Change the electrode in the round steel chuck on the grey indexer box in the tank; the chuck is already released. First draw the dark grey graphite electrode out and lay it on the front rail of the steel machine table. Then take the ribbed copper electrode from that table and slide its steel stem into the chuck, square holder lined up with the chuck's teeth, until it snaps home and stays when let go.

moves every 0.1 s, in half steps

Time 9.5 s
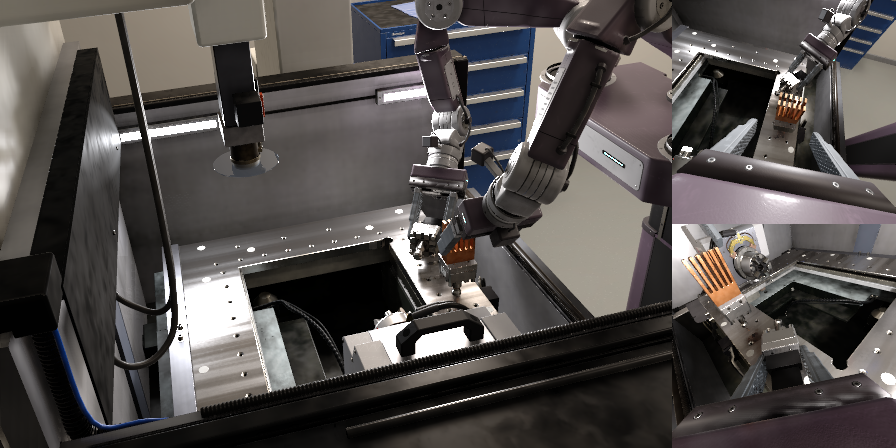C531 R534688538474562426406500533053e544582590 L547655488482576562596500527090e592551466

R504512500500500500500 L512496507
hold
hold
hold
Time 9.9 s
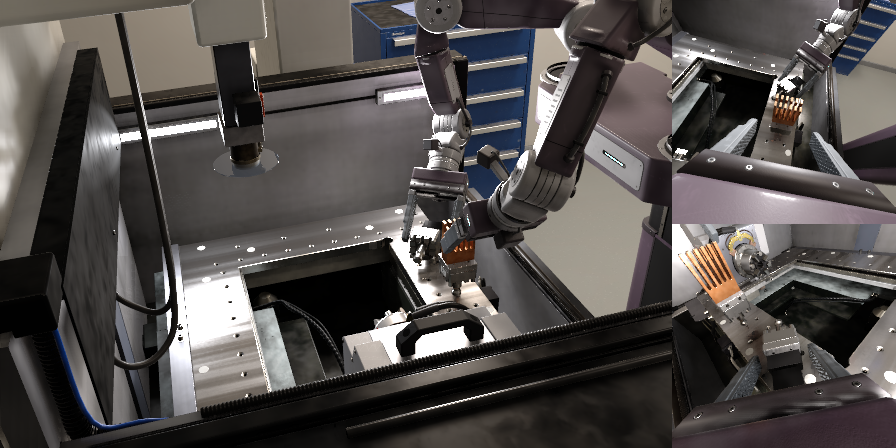C531 R534688538474561426406500533080e543583590 L548655488482574564596500527090e592552464

hold
hold
hold
hold
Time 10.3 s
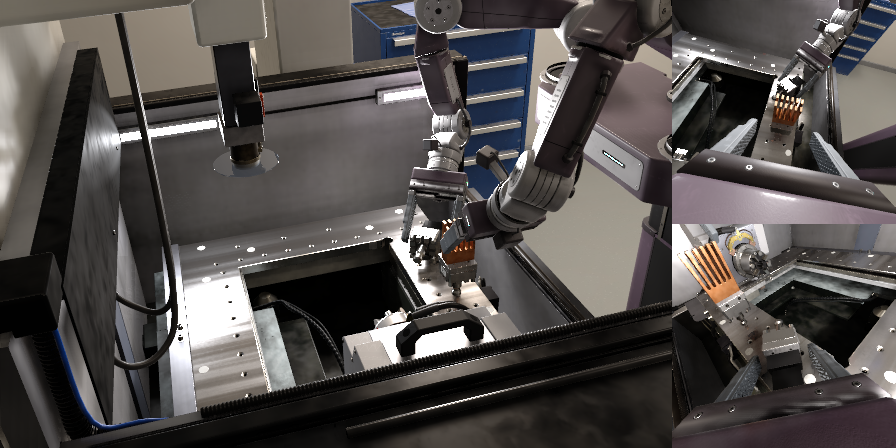C531 R534689538474562426406500533080e543584590 L548655488482574564596500527090e592552464

R503502499 L503498499
hold
hold
hold
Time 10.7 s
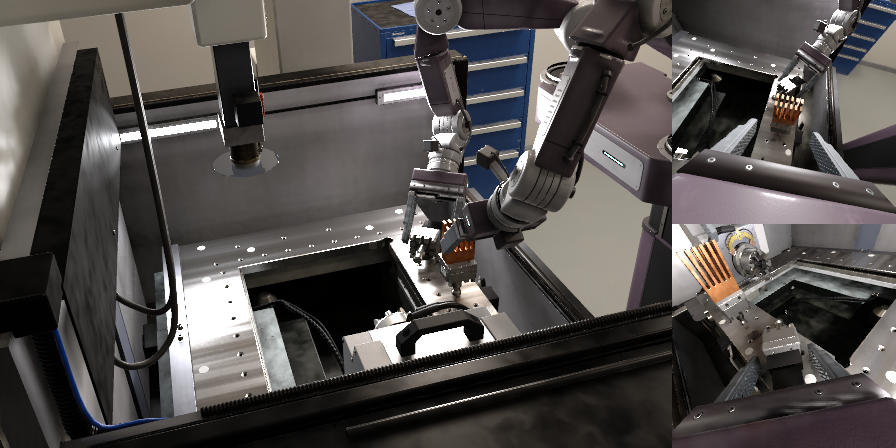C531 R534689538474562426406500533080e543584589 L548655488482574564596500527090e592552464

R501466503503500499500 L496514520509500504500
R501432507505500498530 L490528539521500507500
R503414519512500497500 L487538551527500507500
R505410533518500493500 L485542555529500508482
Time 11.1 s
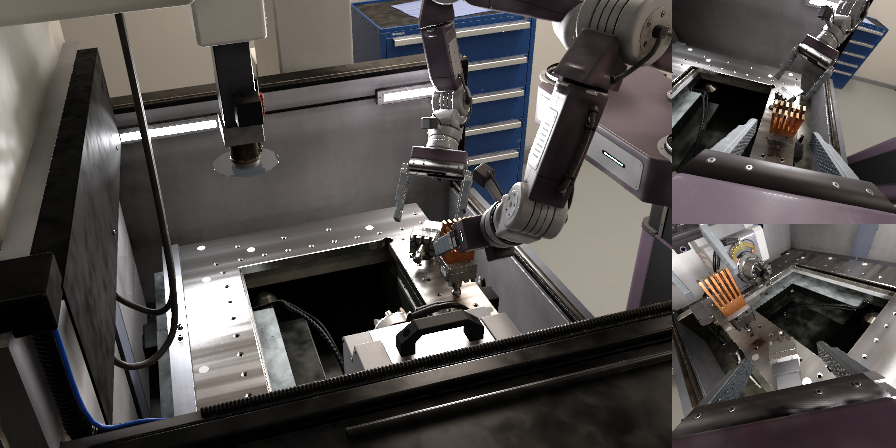C531 R534675541475567430406500533110e547570589 L546661496480563575596499527090e587560462

R507408544526500490500 L489540552523500508500
R508414551531500489500 L491534546517500507500
R507428549528498490500 L492528538511498505500
R505444539523498492500 L494524530507498503500
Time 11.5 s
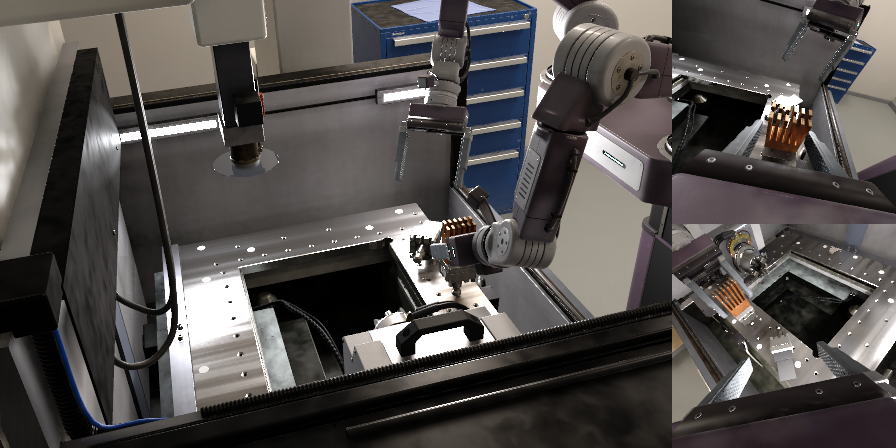C531 R535659551480581444406500533110e564544588 L543669505478553582596500527072e581572461

R500468524513500495500 L497514516
L499504506
hold
L500498500499500502460
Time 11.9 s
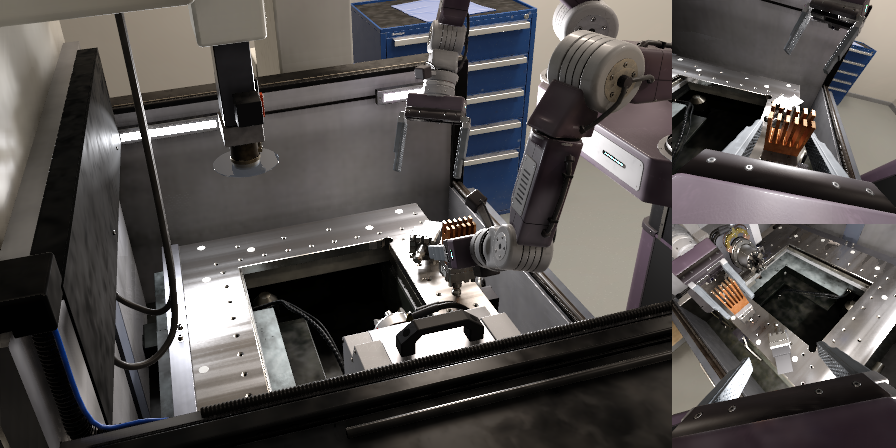C531 R535657553482583447406500533110e569540588 L543670506477553582596500527072e579575462

L503498499499500502460
L504498500500500500460
L502498501500500500490
L502496501500500500490
L502486501500500500490
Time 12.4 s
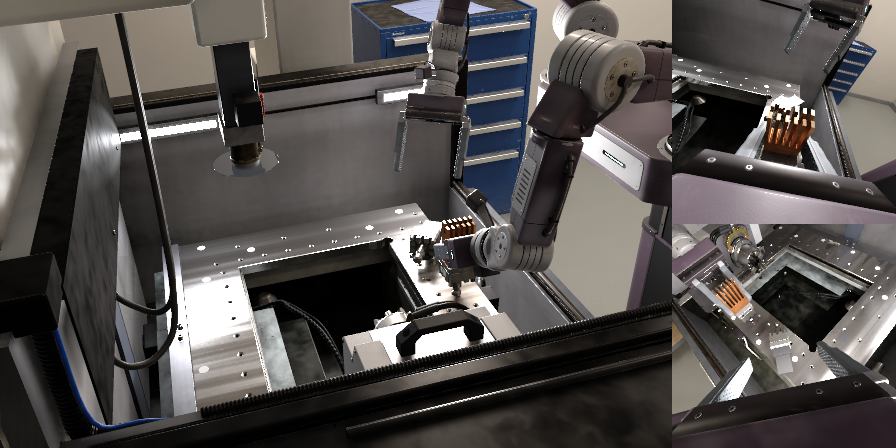C531 R535657553482583447406500533110e569540588 L543670506477553582596500527052e579575462

L502474501
L502458501
L504454500
L505462498
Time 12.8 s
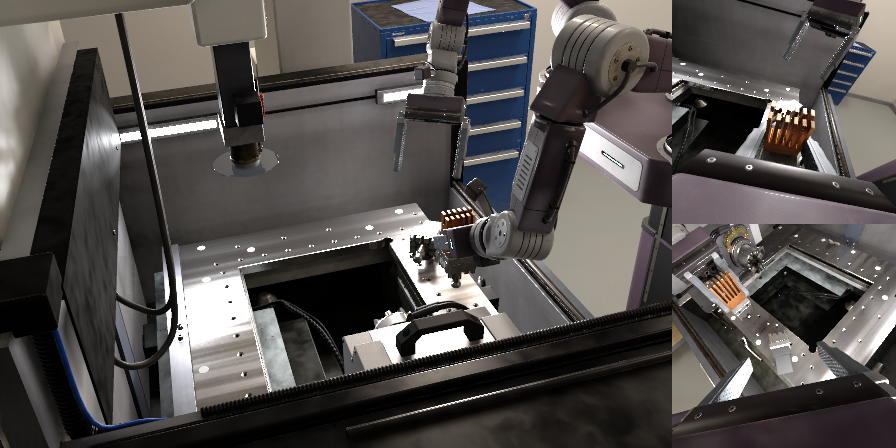C531 R535657552482583447406500533110e569540588 L543665506477553582596500527052e581569463

hold
hold
hold
L502494501
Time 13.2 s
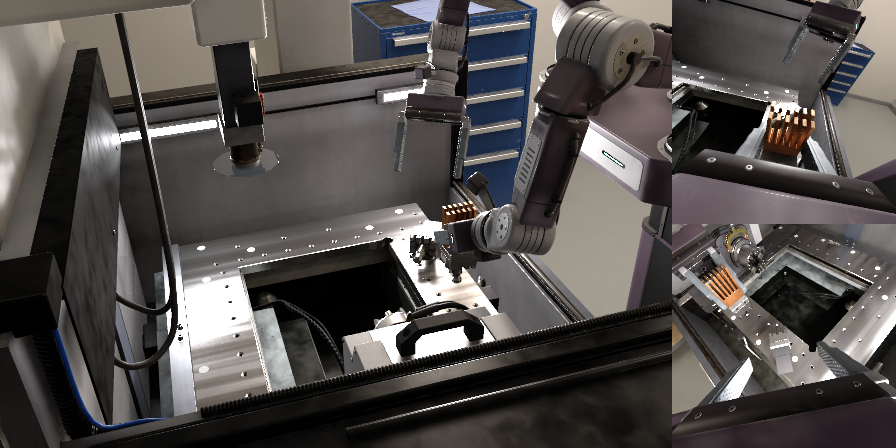C531 R535657552482583447406500533110e569540588 L543662506477553582596500527052e582568463

hold
hold
L506492502
L504494502
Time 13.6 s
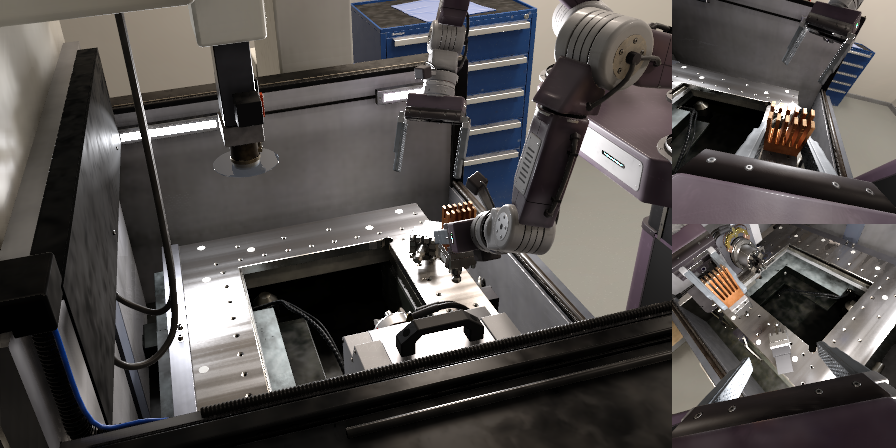C531 R535657552482583447406500533110e569540588 L543662506477553582596500527052e582568463

hold
hold
L493498497490498498500
L483504495477496492500
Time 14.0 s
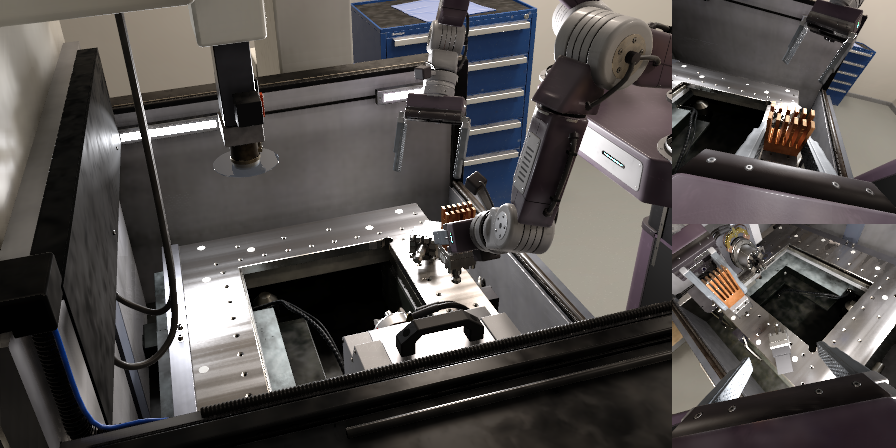C531 R535657552482583447406500533110e569540588 L542663506477555580596500528052e581567464

L475508493469496491500
L473508493467496490500
L471508492465494491500
L470508489464494493500
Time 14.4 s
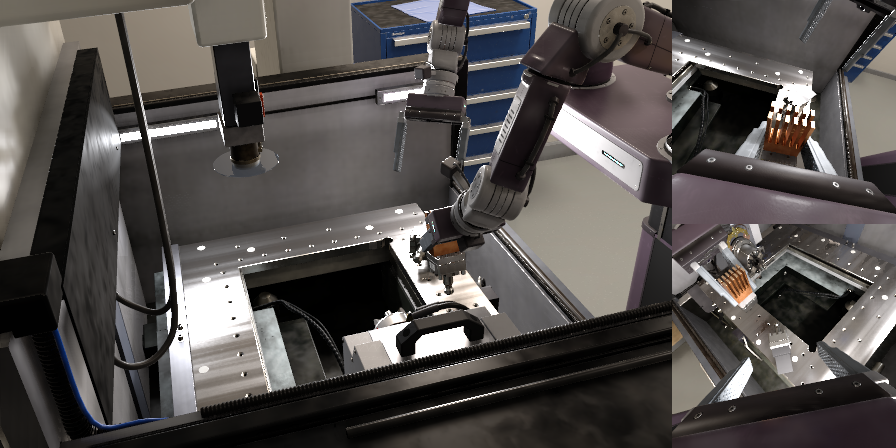C531 R535657553482583447406500533110e569540588 L536666505480575563595500531052e581561473

L471506487464494493500
L471506485464494493500
L471506487464494493500
L471506487465494496500
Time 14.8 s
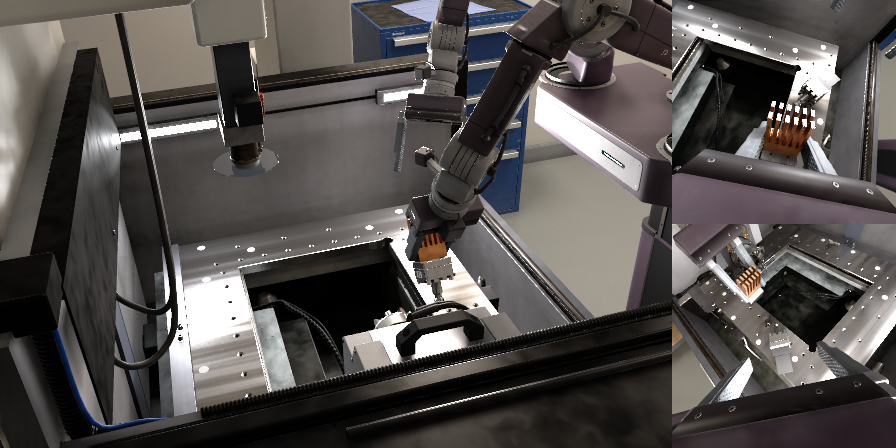C531 R535657552482583447406500533110e569540588 L529669502483590541594502534052e580558483

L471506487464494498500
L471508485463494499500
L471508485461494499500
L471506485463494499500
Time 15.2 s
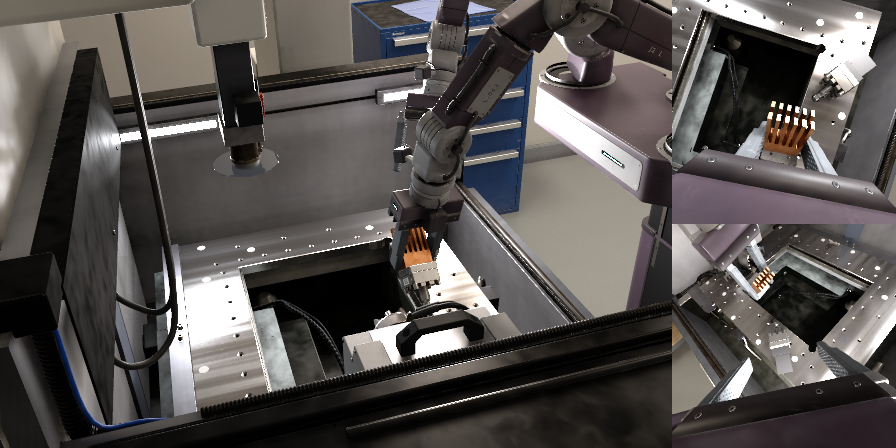C531 R535657553482583447406500533110e569540588 L523673499484598515593509537052e577559492

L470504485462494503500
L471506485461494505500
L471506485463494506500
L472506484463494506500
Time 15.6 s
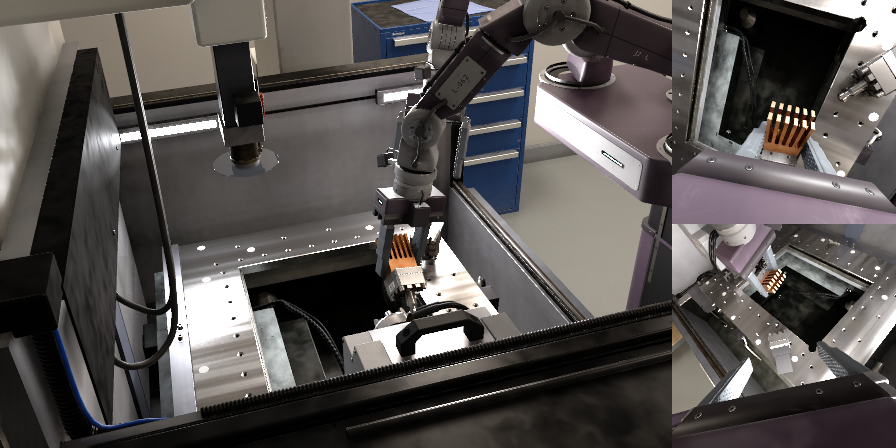C531 R535657553482583447406500533110e569540588 L516676497482598487590521537052e575565501

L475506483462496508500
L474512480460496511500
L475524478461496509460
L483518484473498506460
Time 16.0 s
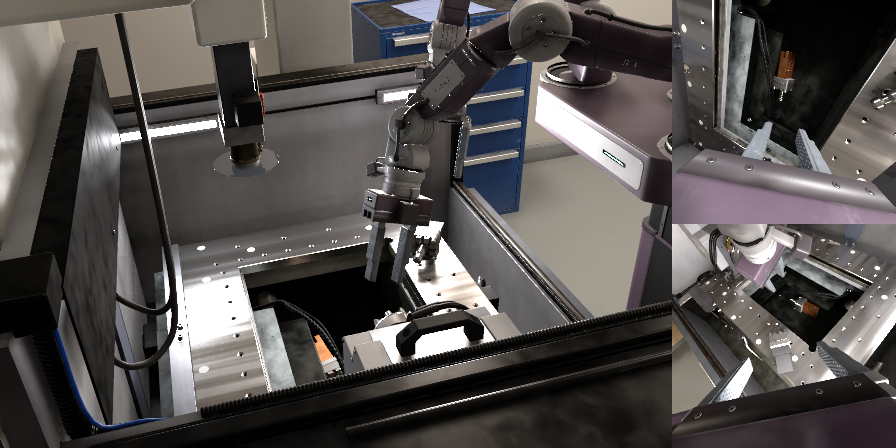C531 R535656553482583447406500533110e569540588 L510678493478590462588536532040e572575510

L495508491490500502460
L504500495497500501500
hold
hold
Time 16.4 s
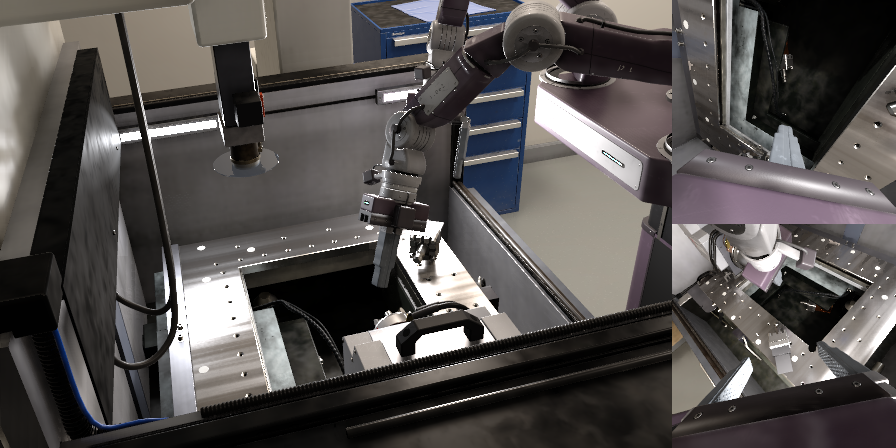C531 R535657553482583447406500533110e569540588 L509679492477587458587538531000e572577511

hold
R483500488503504499460 L517476492507492503540
R464500478505510498460 L531452485515482505540
R448498464505514498460 L540434478520474504540
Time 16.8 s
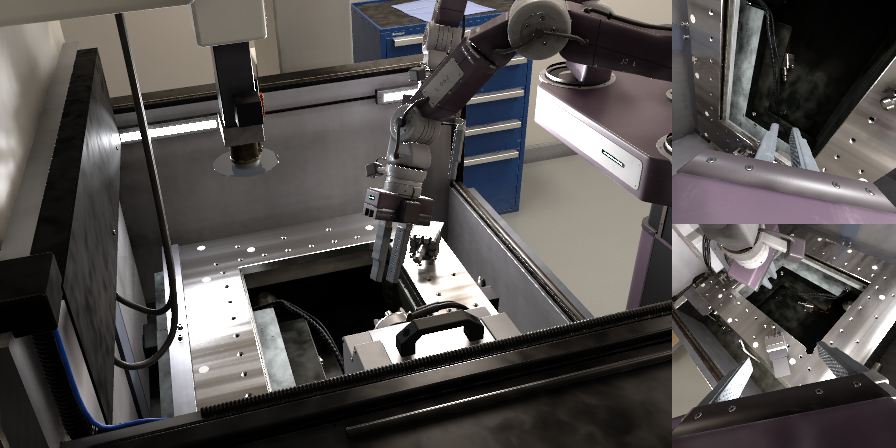C531 R531657551481584449407501536098e568540585 L512675491477589461584538538037e573570509

R438498456505518498460 L545426476524470506540
R432498451507520499480 L545422476524468506540
R428498449507520499500 L544422480524468506514
R428498445504520500500 L540422483524468506500
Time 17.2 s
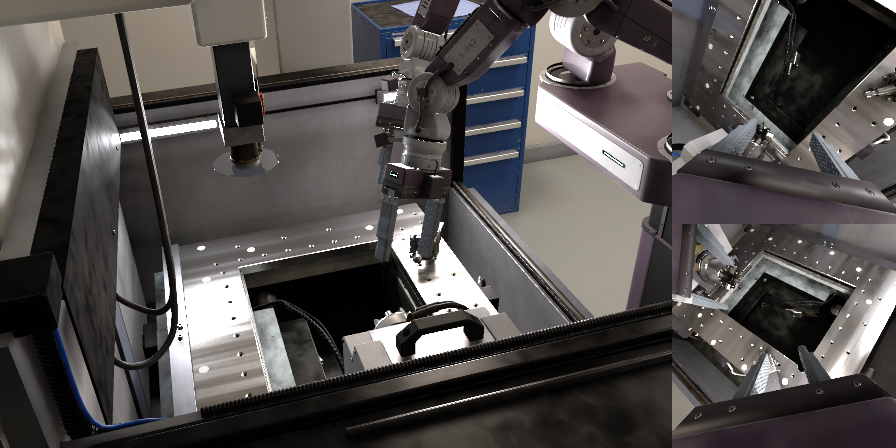C531 R517657541477587456412501548050e565544577 L520659487480594471572534561090e582553502

R429498443502520501500 L537422485525468507500
R432496440501520503500 L533422488526468505500
R434496437501522503500 L533422490526470505500
R438496432499522502500 L531422494524470506500
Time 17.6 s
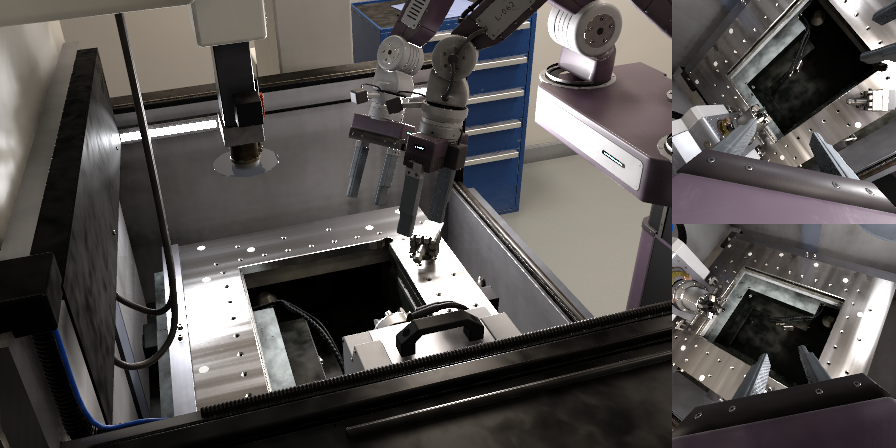C531 R502658529471588461420500560050e562550568 L527643484480597484554524580090e593541495

R441496431498520504500 L527422494524468506500
R445496435498518506500 L526422496526468505500
R452496440496518505500 L523424497525470507500
R465496454497514503500 L518436499520474504500
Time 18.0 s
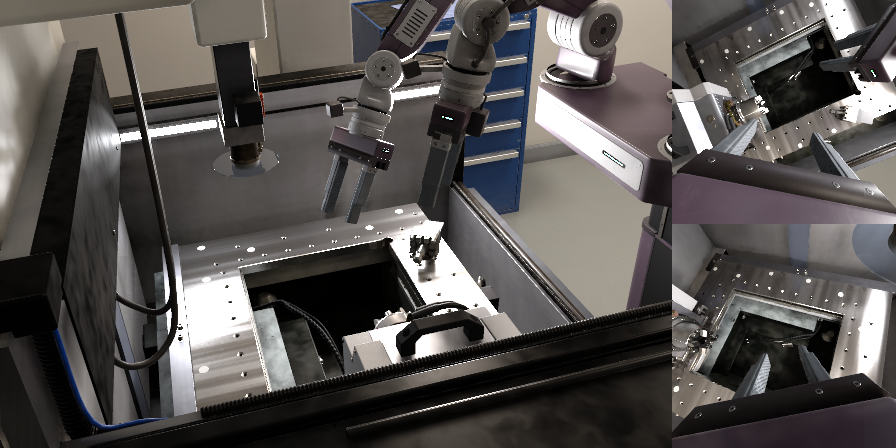C531 R491658515465587464429500570050e559557560 L532627483477597497534511594090e605533492

R477496468497510503500 L515450500516480503500
R489496484 L508470501
hold
L501498503500500500500
